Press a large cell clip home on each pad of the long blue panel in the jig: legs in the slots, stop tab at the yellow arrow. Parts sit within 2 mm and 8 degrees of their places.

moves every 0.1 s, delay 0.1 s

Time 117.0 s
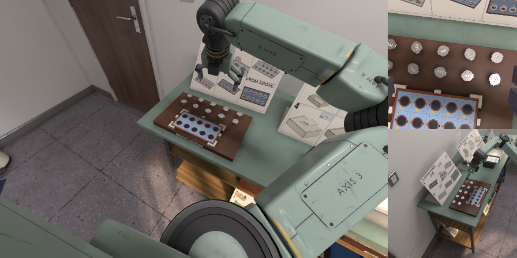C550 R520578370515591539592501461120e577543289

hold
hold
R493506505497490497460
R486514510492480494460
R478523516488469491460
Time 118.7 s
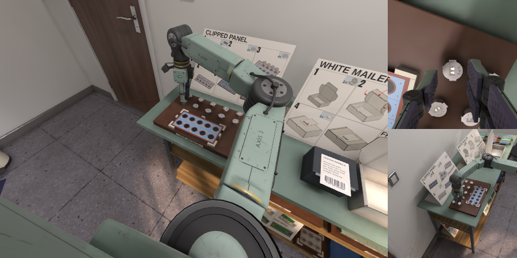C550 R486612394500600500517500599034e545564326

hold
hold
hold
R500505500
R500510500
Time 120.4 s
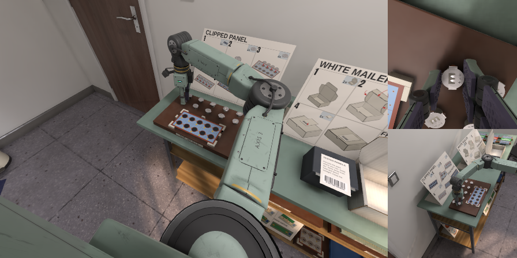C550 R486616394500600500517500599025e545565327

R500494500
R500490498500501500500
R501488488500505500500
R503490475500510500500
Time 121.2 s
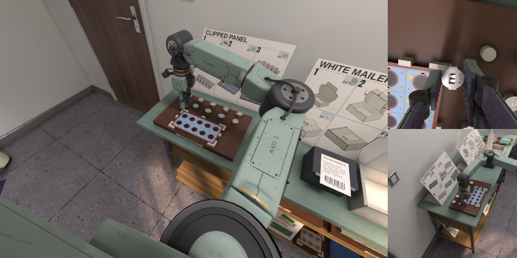C550 R488611376500600502542498591024e558562318

R501508482498508501500
R500507494499503500500
R500504500
hold
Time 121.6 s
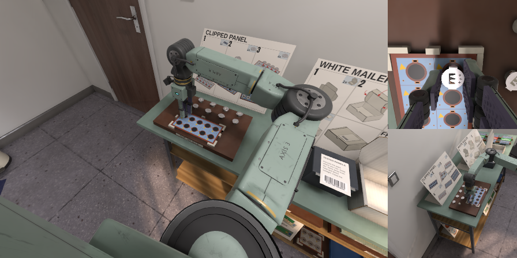C550 R488614369500600500550500587024e561563316

hold
hold
R499503500500498500500
R498506500500497500500
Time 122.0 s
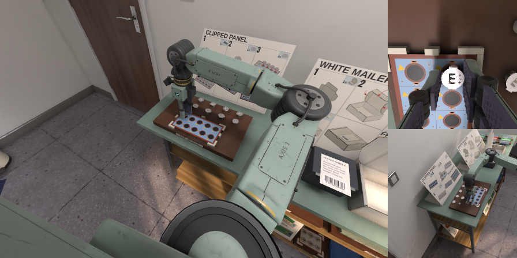C550 R488615369500600500549500587024e561563316

R499506500
R500505500500499500510
R500503500500500500506
hold
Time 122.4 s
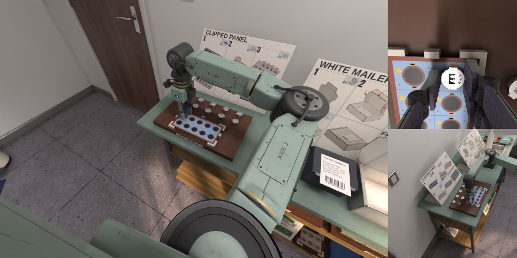C550 R488617369500600500548500588030e561564317

hold
R500500500
R500496500e499502501
R500492500500500500490
R500494500500500500478
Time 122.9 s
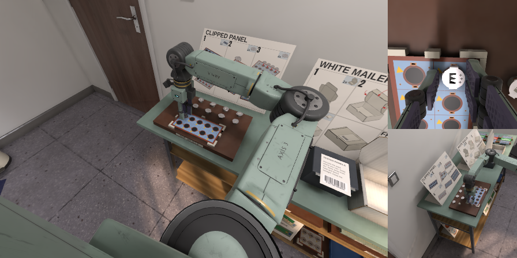C550 R488615369500600500548500588030e560564317

R500497500
hold
hold
hold
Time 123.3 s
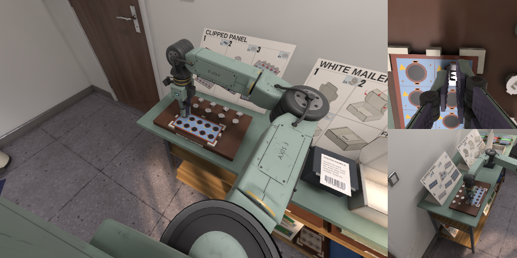C550 R488614369500600500548500588007e560564317

hold
R500504501
R501508501
R501510500
R501511499
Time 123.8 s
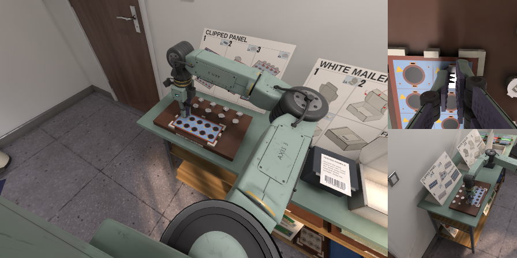C550 R488616370500600500548500588007e561564317

hold
R501511500
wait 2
R501500500
R502490501499501500526
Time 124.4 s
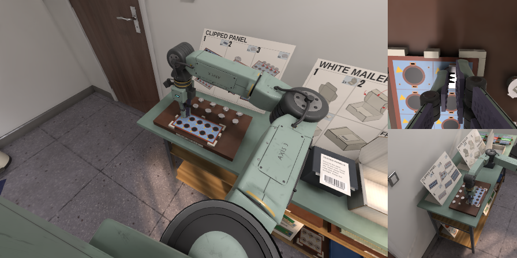C550 R488616370500600500548500588007e561565317

R506484508500509500500
R512483516501518500500
R520492526500529500500
R525498531500537500500
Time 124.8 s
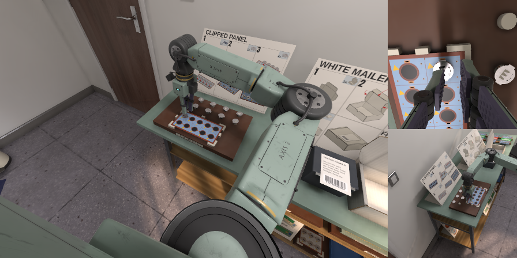C550 R492610374500600500563500578026e560561316

R522501529500534500500
R516502521500525500500
R508504511501513499500
R503505504501504499500
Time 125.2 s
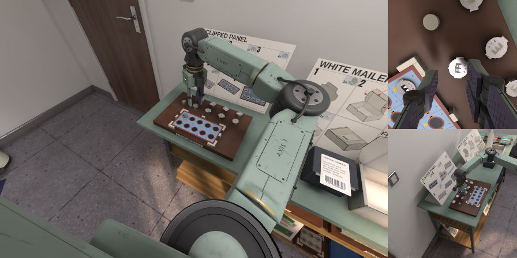C550 R500611385499600499590501543033e559560317

R500504500
hold
hold
hold
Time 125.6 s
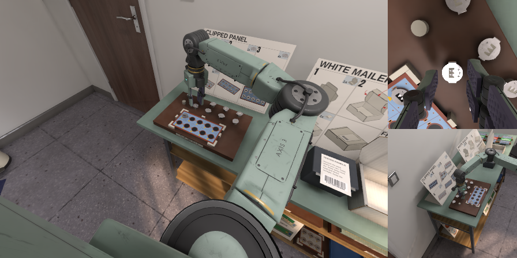C550 R500612385500600500591500542033e559561317

R500505500
R500510500
R500509500
R499505500
R499503500
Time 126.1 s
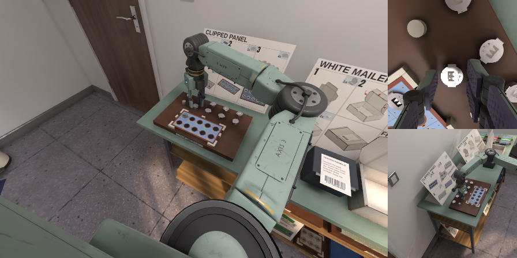C550 R500615386500600500591500542033e559562317

R500502500500500500483
hold
hold
hold
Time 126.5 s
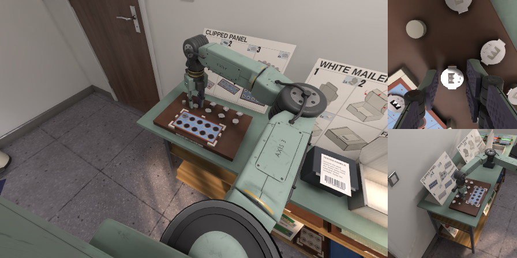C550 R500616386500600500591500542026e559562317

hold
hold
R499499500
R499495500
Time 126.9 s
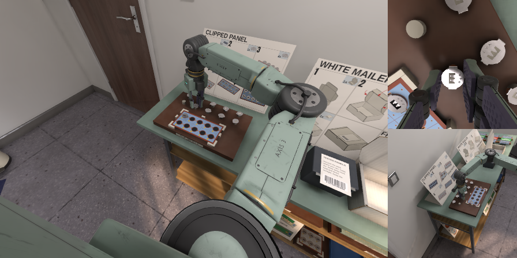C550 R500616386500600500591500542025e559562317

R500490498500499500500
R499488490500492500500
R496490479500482500500
R494494466500471500500
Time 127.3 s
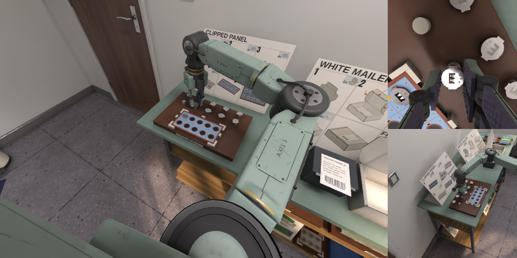C550 R500612382500600500587500550025e561560315

R493498459499465500500
R493503463499468500500e515510489
R494506472499476500500e510510493
R497508486498488500500
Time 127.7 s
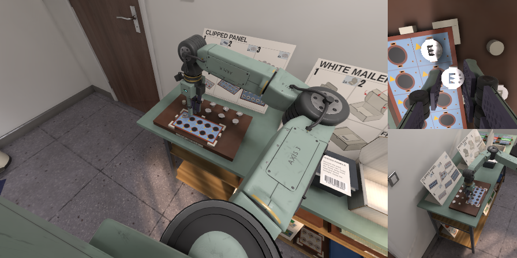C550 R497612367500600501556499583025e567563311

R499507496
R500504500
hold
hold
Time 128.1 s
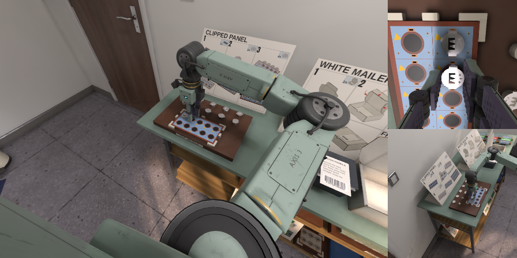C550 R496614365500600499550500587024e567564310

R500503500501498500500
R500506500501497500500
R500507499500498500500
R500505500500499500510
